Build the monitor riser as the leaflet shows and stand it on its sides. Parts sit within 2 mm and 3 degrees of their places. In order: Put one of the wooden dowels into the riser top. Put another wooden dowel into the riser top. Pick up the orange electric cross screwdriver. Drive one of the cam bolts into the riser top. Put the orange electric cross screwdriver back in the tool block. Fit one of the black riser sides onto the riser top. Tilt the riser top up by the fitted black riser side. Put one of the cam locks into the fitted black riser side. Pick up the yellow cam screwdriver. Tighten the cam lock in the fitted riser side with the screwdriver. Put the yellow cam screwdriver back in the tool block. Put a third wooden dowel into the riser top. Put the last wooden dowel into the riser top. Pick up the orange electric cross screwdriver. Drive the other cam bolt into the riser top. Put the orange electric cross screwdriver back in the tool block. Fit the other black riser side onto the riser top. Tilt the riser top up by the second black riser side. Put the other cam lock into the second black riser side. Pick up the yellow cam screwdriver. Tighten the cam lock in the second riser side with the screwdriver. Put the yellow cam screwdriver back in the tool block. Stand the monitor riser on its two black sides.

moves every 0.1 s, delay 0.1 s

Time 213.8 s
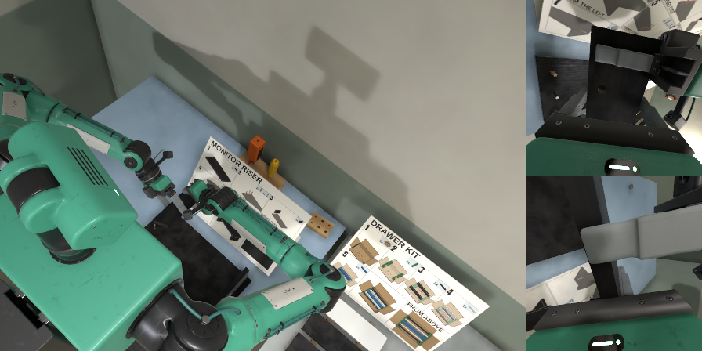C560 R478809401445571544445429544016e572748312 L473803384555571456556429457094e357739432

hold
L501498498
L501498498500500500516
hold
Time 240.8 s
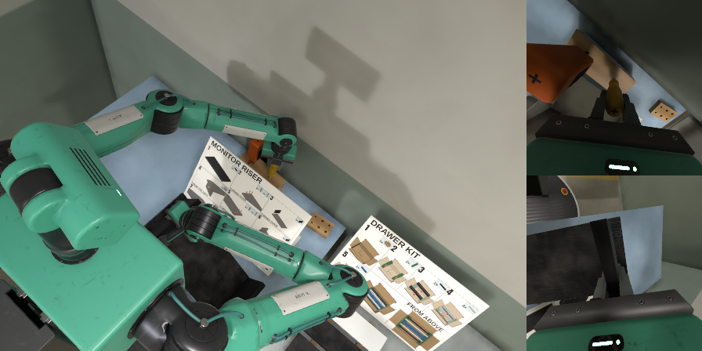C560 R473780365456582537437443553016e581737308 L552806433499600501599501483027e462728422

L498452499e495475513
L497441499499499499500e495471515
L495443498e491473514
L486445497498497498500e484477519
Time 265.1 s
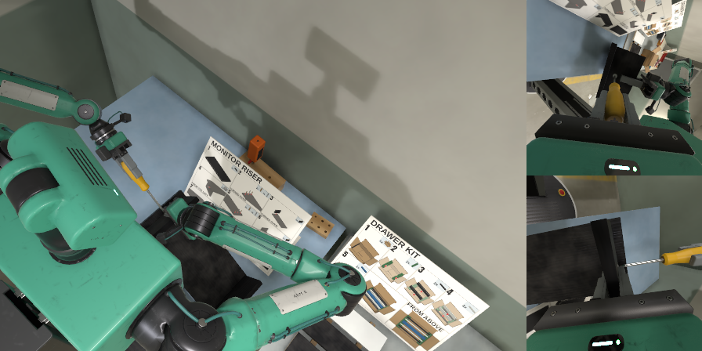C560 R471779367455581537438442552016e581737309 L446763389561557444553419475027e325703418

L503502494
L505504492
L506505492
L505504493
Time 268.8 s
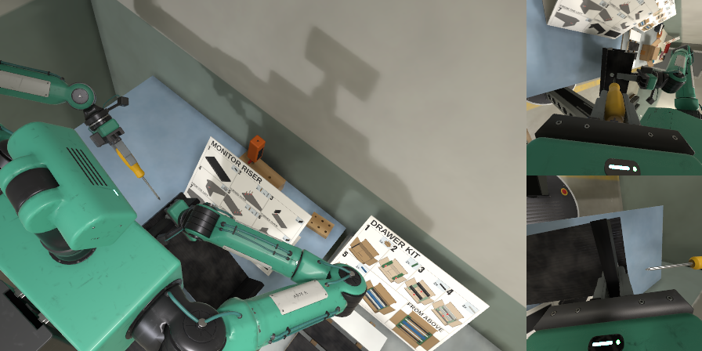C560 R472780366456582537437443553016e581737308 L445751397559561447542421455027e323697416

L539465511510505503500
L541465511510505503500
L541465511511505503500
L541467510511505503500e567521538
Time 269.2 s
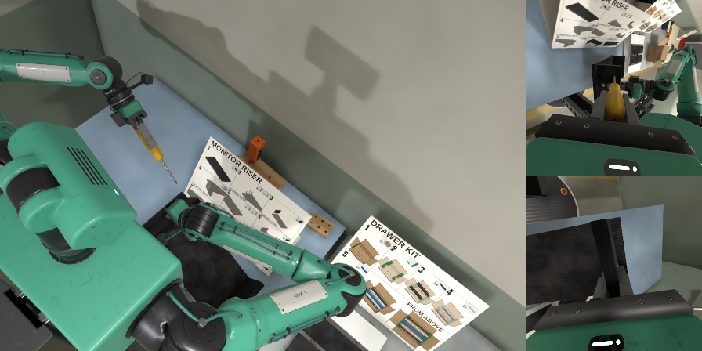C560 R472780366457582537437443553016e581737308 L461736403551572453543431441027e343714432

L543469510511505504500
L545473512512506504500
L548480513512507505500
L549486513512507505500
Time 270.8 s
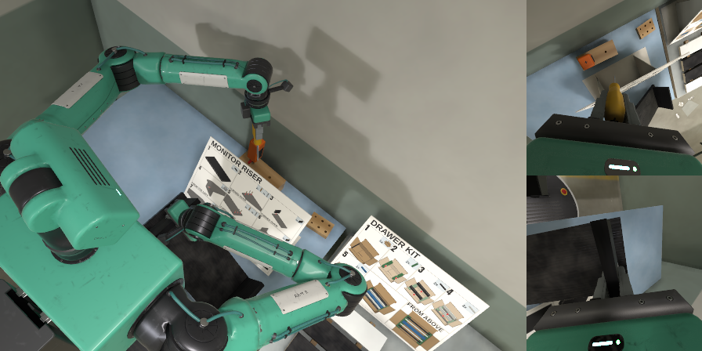C560 R472780366456582537437443553016e581737308 L533755428510599489523487404027e436715442

L527548509506505504500
L526548509505505504500
L526549509505505504500e534510476
L525547508505505503500
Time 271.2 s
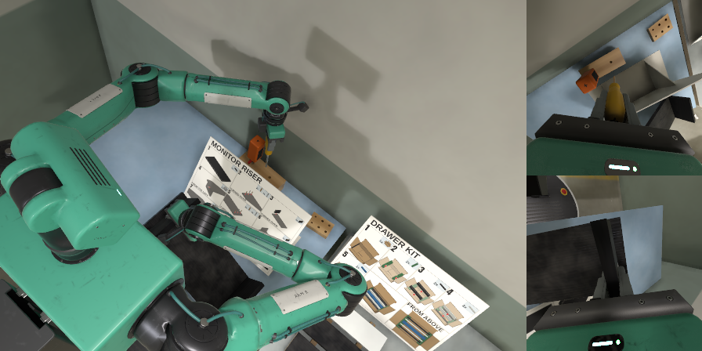C560 R472780366456582537437443553016e581737308 L544772432503600495518495402027e447719436

L518544506504504502500
L510540503502503501500
L502525502501501500500
hold
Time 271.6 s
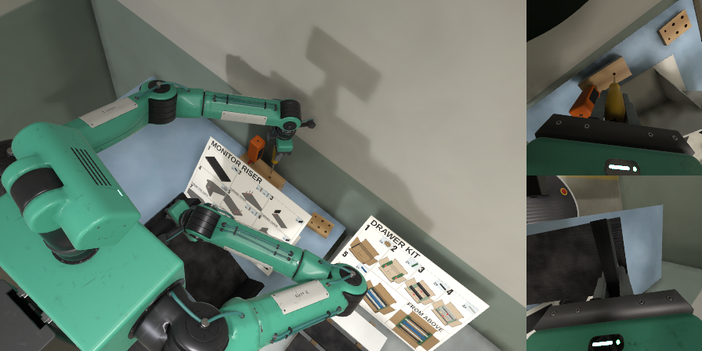C560 R472780366456582537437443553016e580737308 L551789434499600500513500401027e459724426

hold
L498500500500500500500
hold
hold
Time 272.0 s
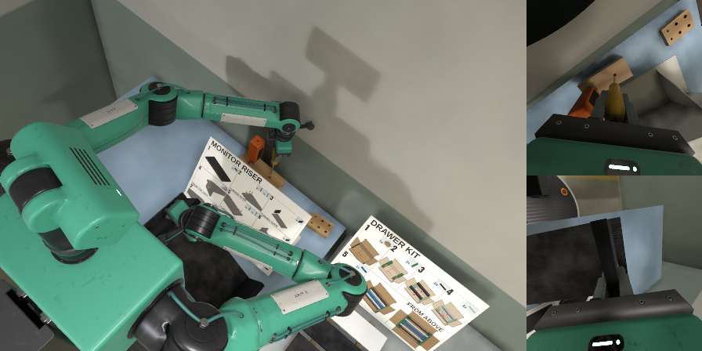C560 R472780365456582536437443553016e581737308 L551790435499600500513500401027e459725426

L498499499
R499498499502500499500
hold
hold
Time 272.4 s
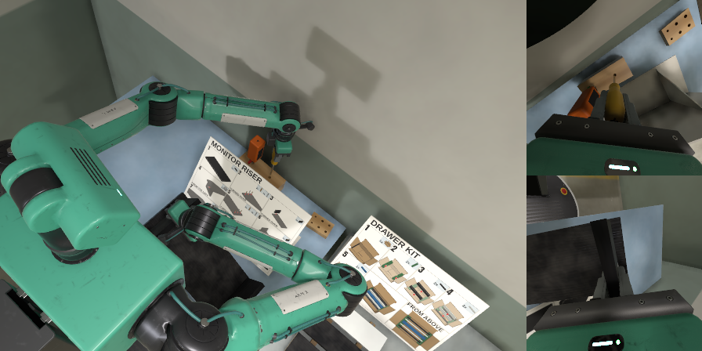C560 R472780365457582537437443553016e580737308 L551790435499600500513500401027e459725426

R499498500
L498501499
L497507499
L497509499
L498508499
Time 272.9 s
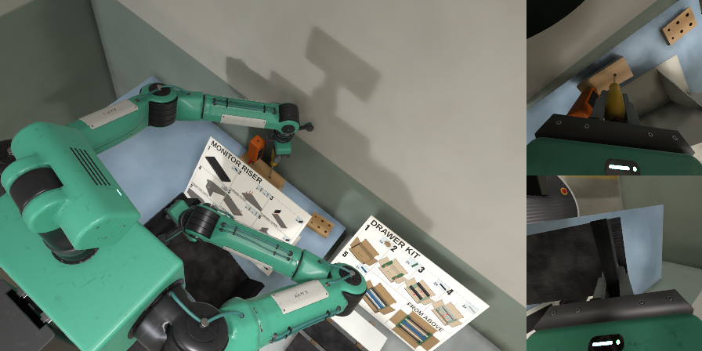C560 R472780366457582537437443553016e580737309 L550793435499600500513500401027e459726426

L499506499
L498505498
L498503499
hold
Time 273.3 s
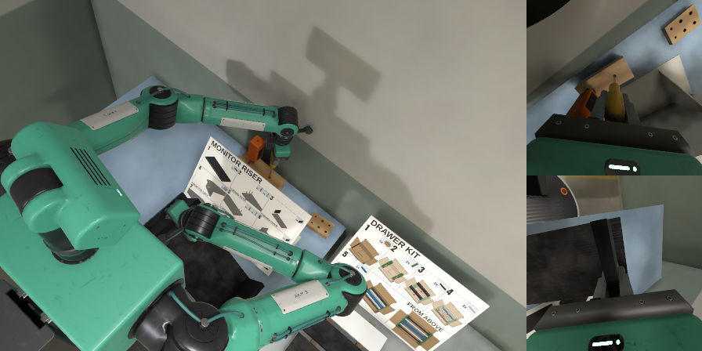C560 R472780366457582537437443553016e580737309 L550796434499600500513500401027e459728425

hold
L499499499
hold
L498505499
L498516499
L498525499
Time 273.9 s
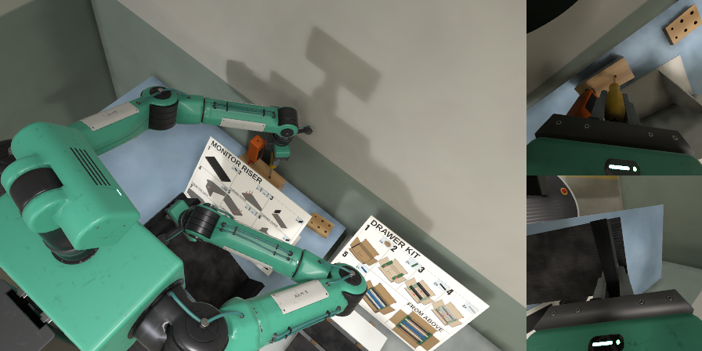C560 R472780366457582537437443553016e580737309 L550797435499600500513500401027e459728424

R500498500502500499500 L498535499
L497543500
L497542502
R501499502502500500500 L502502503500500500500
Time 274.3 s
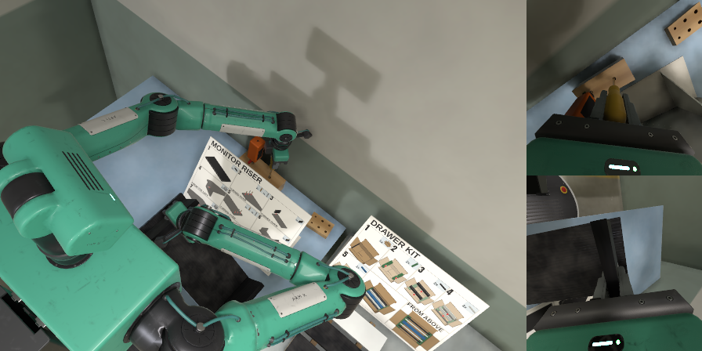C560 R472780365457582537437443553016e580737308 L551801434500600501513501401027e461731422

hold
hold
hold
hold
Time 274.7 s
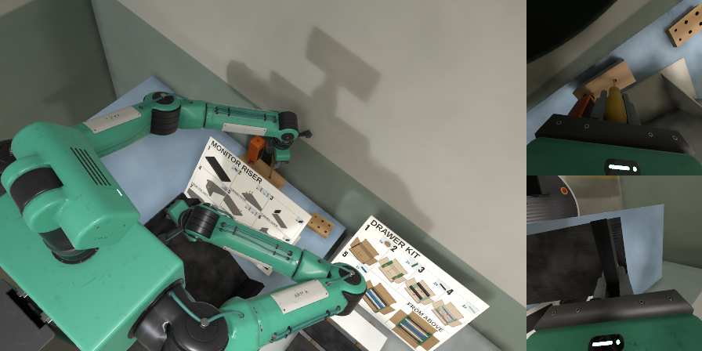C560 R472780365457582537437443553016e580737309 L552801435500600501513501401027e460731422

R499498500 L497500499500500500500
hold
hold
L497499499499501501500
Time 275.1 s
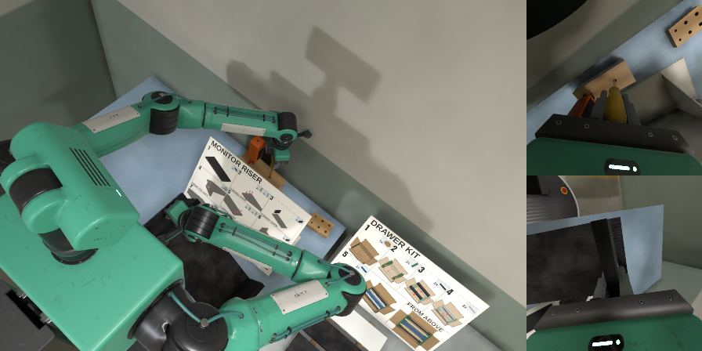C560 R472780365457582537437443553016e580737309 L552801435501600502513502401027e460731423

L497498498498502501500
L497499499
L498501499
L498502499
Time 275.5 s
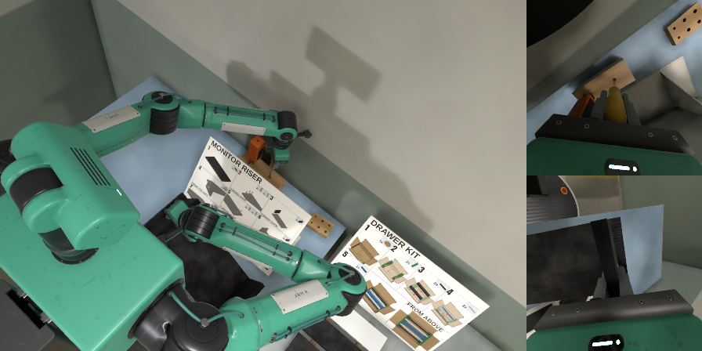C560 R472780365457582537437443553016e580737309 L551801435500600500511500401027e460731423

L498503498
L498506499
L499499500500500500500
R500498500 L498499499
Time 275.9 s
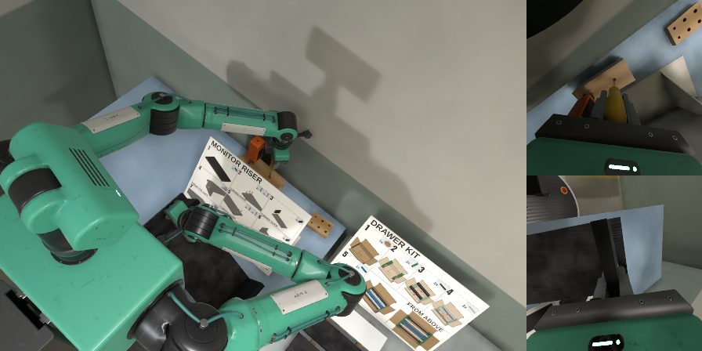C560 R472780365457582537437443553016e580737309 L551801435500600500511500401027e460731422

hold
R499498499 L498499499
hold
hold
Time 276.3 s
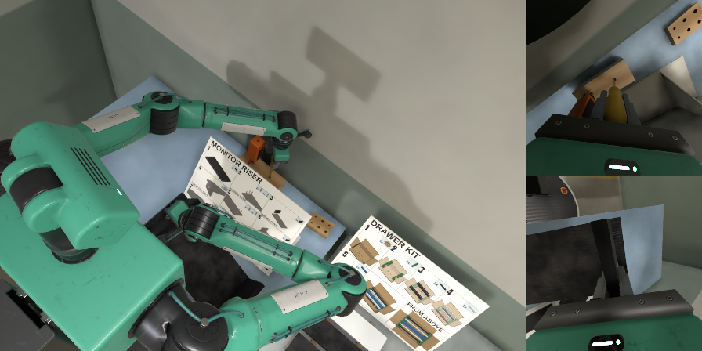C560 R472780365457582537437443553016e580737308 L551801435500600500511500401027e460731423

hold
hold
L498498499500502499500
L498497499500504498500
L499498499500504498500
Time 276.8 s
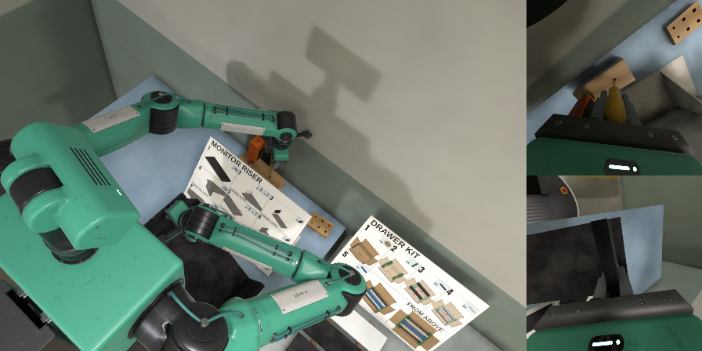C560 R472780365457582537437443553016e580737309 L551801435501600500509500400027e459731423

L499500498
L499501498
L499501499
L499502499
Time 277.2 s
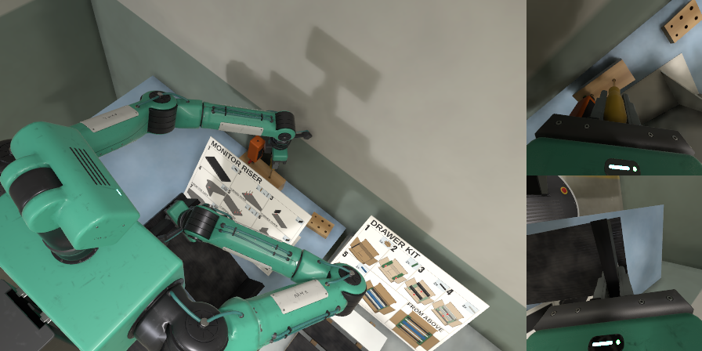C560 R472780365457582537437443553016e580737309 L551802435502600500507500400027e458732423

L499504499
L499504499
L499504499
L498504499
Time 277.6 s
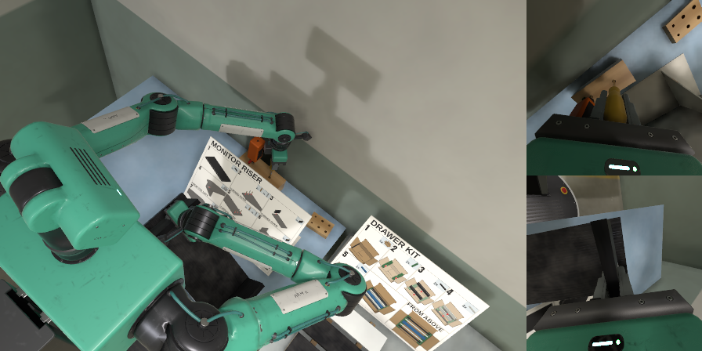C560 R472780365457582537437443553016e580737309 L551804435502600500507500400027e459733423

L498505499
L499505499
L499504499
L499504499
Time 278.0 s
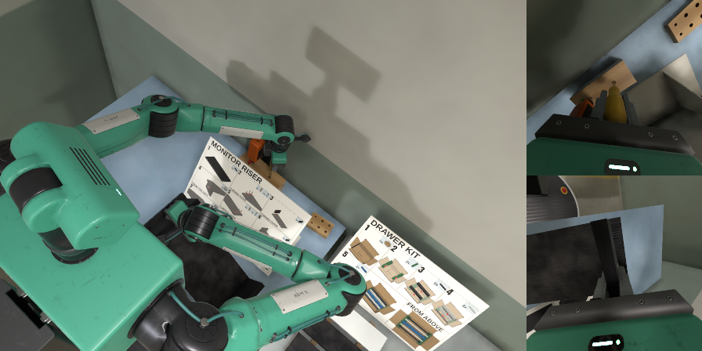C560 R472780365457582537437443553016e580737309 L551807434502600500507500400027e459734422

L498505499
L498505499
L499504500
L499504499
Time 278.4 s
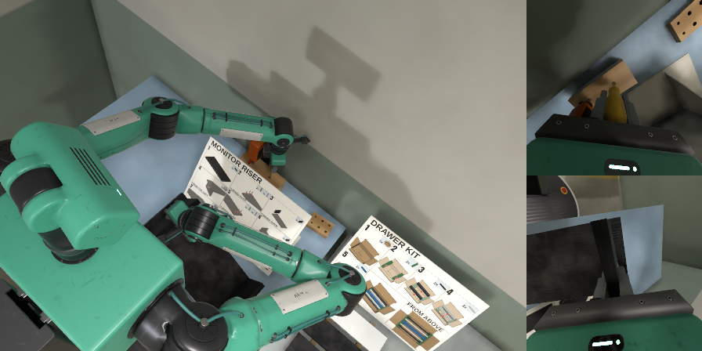C560 R472780365457582537437443553016e580737309 L551809435502600500507500400027e460735421

L499504499
L498504499
L499504499
L499504499
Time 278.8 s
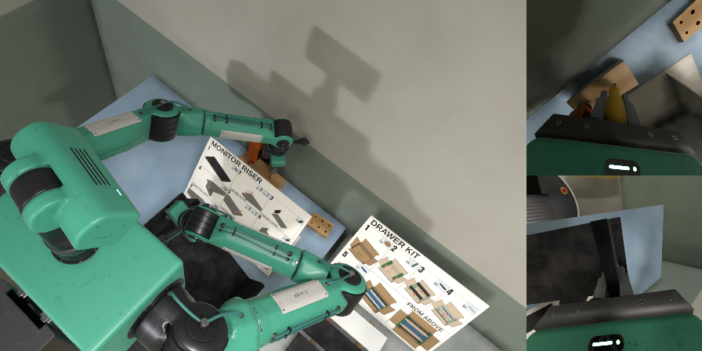C560 R472780365457582537437443553016e580737309 L551811435502600500507500400027e460736420

L499504499
L498504499
L498505498
L499505499
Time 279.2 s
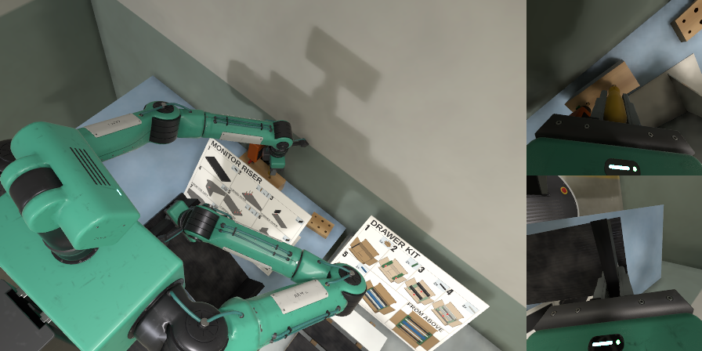C560 R472780365457582537437443553016e580737309 L551814434502600500507500400027e460737419

L499504499
L499505499
L499499499
hold
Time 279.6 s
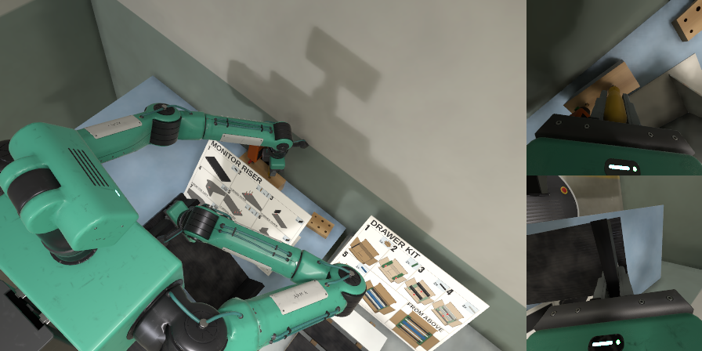C560 R472780365457582537437443553016e580737309 L551815434502600501507501400027e461738418

L499499500
R499498499
hold
hold
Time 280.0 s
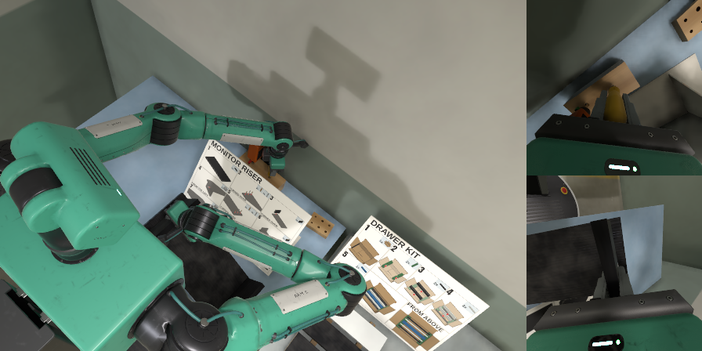C560 R472780365457582537437443553016e580737309 L551815434502600500507500400027e461738418

hold
L499499499500500500523
hold
hold
